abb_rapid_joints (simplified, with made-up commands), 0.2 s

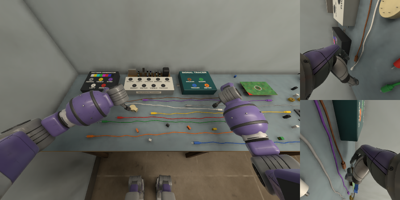R joints 36 35 -9 84 -17 -57 0, 536 -510 827, 1 -79 -61, 100 1 0, 8, tips 18 31 107, 18 63 107, 6 44 74, -10 41 66. L joints 61 38 -63 107 0 -110 30, 462 272 853, -18 76 -63, -98 -7 21, 51, tips 15 -2 124, 15 -92 125, 6 -44 74, -10 -41 66. Torso joints 451. Base. Head 0 55. Camera 150 0 1325, 57 0 -82, 0 -100 0
T_ROB_R: MoveAbsJ [35.8,35.0,-8.7,84.3,-16.6,-56.9,-0.1], v10, fine, tool0;
T_ROB_R: g_MoveTo 7.7;
T_ROB_R: Set_thumb [17.6,30.8,106.8];
T_ROB_R: Set_index [18.1,63.1,107.4];
T_ROB_R: Set_middle [6.2,43.8,73.8];
T_ROB_R: Set_ring [-10.1,40.5,65.7];
T_ROB_L: MoveAbsJ [60.9,37.6,-62.6,107.4,0.2,-110.3,29.5], v10, fine, tool0;
T_ROB_L: g_MoveTo 51.4;
T_ROB_L: Set_thumb [15.4,-1.5,124.3];
T_ROB_L: Set_index [14.6,-91.9,125.4];
T_ROB_L: Set_middle [6.3,-43.8,74.4];
T_ROB_L: Set_ring [-9.8,-40.6,66.1];
Set_torso [450.5];
Set_base [0.0,0.0,0.0];
Set_head [0.1,55.0];

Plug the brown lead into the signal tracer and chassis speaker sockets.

T_ROB_R: g_MoveTo 7.8;
T_ROB_R: Set_thumb [17.5,30.1,106.5];
T_ROB_R: Set_middle [6.2,44.0,73.9];
T_ROB_R: Set_ring [-10.6,40.5,65.9];
T_ROB_L: MoveAbsJ [60.2,37.2,-62.0,104.7,-2.2,-107.3,33.0], v60, fine, tool0;
T_ROB_L: g_MoveTo 39.5;
T_ROB_L: Set_thumb [15.4,-11.5,114.3];
T_ROB_L: Set_index [14.6,-80.9,111.4];
T_ROB_L: Set_middle [6.3,-43.8,73.7];
T_ROB_L: Set_ring [-9.8,-40.1,66.3];
Set_base [-0.1,0.0,0.0];
